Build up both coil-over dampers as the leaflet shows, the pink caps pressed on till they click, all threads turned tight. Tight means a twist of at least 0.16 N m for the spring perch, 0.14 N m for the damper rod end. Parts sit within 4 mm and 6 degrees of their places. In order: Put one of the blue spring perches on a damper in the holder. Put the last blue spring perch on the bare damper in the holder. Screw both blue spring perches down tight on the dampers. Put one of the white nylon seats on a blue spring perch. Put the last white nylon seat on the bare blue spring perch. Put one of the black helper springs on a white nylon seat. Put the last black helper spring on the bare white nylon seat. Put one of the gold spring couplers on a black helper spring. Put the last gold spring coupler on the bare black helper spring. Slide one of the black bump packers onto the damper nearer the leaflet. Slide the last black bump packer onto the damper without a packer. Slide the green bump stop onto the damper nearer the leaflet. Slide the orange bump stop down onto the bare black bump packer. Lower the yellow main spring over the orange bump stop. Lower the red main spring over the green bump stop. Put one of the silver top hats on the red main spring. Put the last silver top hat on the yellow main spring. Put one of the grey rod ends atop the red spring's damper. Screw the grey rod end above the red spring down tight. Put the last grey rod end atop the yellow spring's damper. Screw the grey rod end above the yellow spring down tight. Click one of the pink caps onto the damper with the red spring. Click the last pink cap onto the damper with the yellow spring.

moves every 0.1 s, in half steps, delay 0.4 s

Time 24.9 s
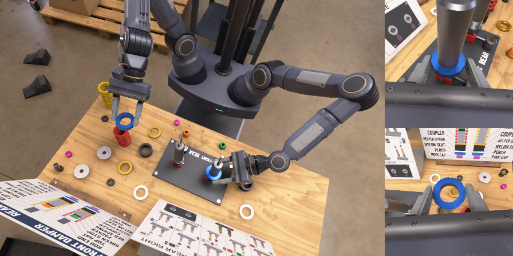C563 R465664335484570430402500522057e466613454 L536713312412547496496500600061e638640353

R603504474498476499500 L558498499e522486526
R587512476500482500500 L547498497e519490521
R567512483500490500500 Le506496508
R535508490 L504500495
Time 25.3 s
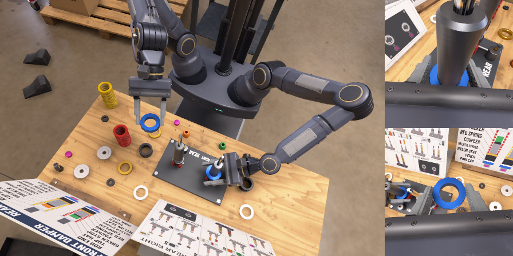C563 R488654328502570429400500497057e460616442 L529713311411545497496499600062e636642350

R511502499
hold
hold
hold
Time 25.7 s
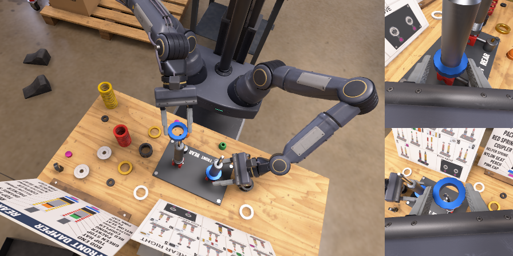C563 R505657323510570429401500486057e460618432 L536713311411545497497499600062e638641353

hold
R499498502
R497498503
hold
hold
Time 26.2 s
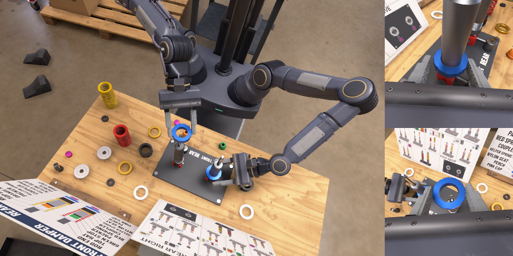C563 R506657323510570429401500486057e460618432 L536713311411545498497499600062e638641352

hold
R500528503 L501500506
R499558504 L496500515
R497582503e489508491 L467498512
R499590504e487512484 L443498502
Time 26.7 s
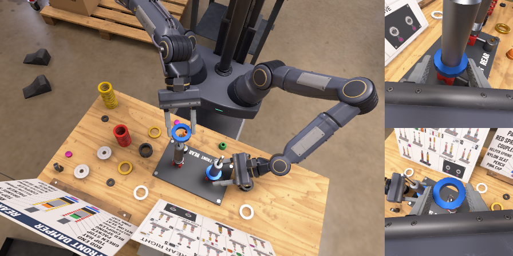C563 R505657323510570429401500486057e460618433 L536713311411545498497499600062e638641352

R499582504 L453498494
R499566504 L486498488
R500568503 L532498490
R502582501 L558500499
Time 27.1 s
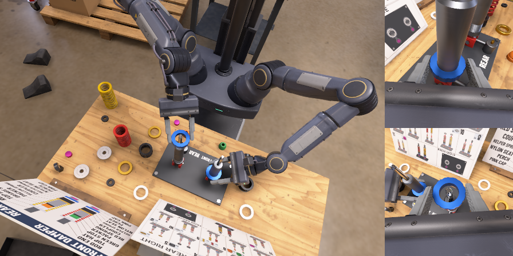C563 R505671323510570429401500486057e459619432 L532713312411545496495500600061e638641352

R502594501e496516461 L547500506
R500600503e493524452 L513500513
R499588502e490528453 L469498513
R500570503 L442498504
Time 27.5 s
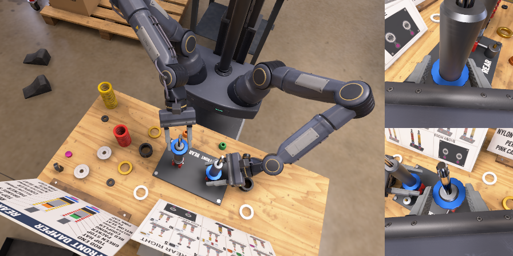C563 R505687324511570429401500486057e458621428 L532713311411545497496499600062e635642350

R500542503 L453498494
R499518502500502500500 L486498488
R499502502499514502500 L532498490
R499502502500530500500 L560500500
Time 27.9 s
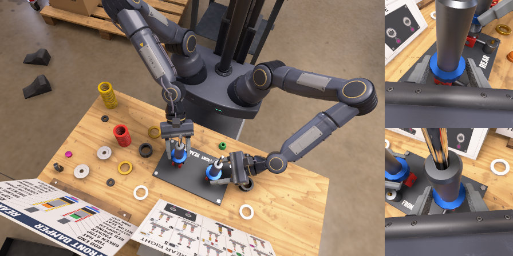C563 R505707324510570429401500486057e457625419 L532713312411545496496500600062e638641352

R497500503500538500500 L552500507
R497500503500534500510 L514500514
R499500502500522500504 L469498513
L442498504
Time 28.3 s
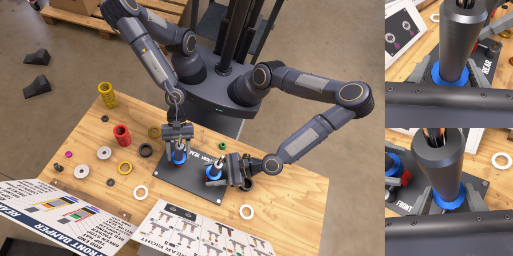C563 R505711324502569428400500497057e457628413 L534713311411545497496499600062e637642352

L453498494
L486498488
R499500504490500502500 L530498492e507492511
R501502506479500503500 L559498497
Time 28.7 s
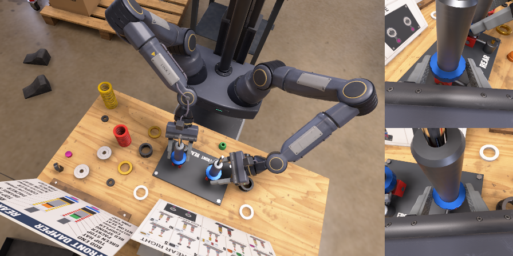C563 R505711324490569429401500514057e460628409 L532713312411545496495500600061e638642352

R501506506473500504500 L546498507
R499508504473500504500 L514500514
R496506505473500504500 L470500511
R492504501475500502500 L442498504
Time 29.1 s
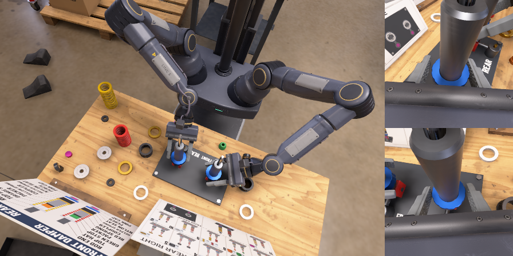C563 R505711324490566425401500513061e460629409 L532713311411545497496499600062e635642350

R489502473483500502500 L451498496
R489500447 L488498490
R500498456 L532498490
R512498486 L558498499
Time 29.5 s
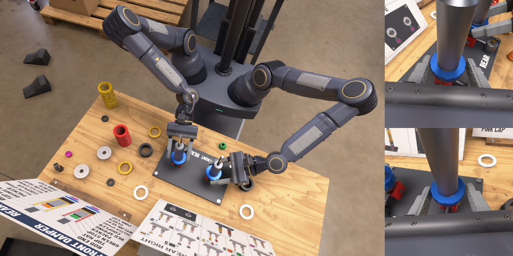C563 R504713324488550414401500513061e458634404 L532714312411545496496500600061e638641352

R517498530 L547498506
R512498557 L515500513
R503498549 L471500513
R490498518 L444500505
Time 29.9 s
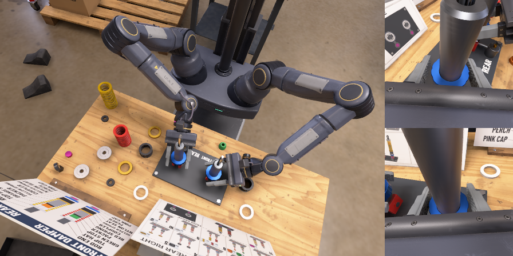C563 R504713316488545412401500513061e457639400 L532714311411545497496499600062e635642350

R483500473 L453498494
R486500444 L486498488
R500498456 L532498490
R512498486 L558498499
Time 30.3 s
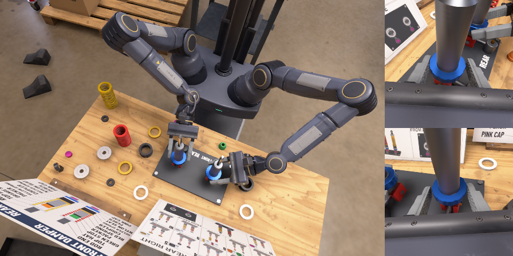C563 R505713324488545412401500513061e456637402 L530714312411545496496500600061e636642350

R518498531 L549498507
R512498557 L515500513
R503498549 L469500513
R490500518 L442498504e467506470
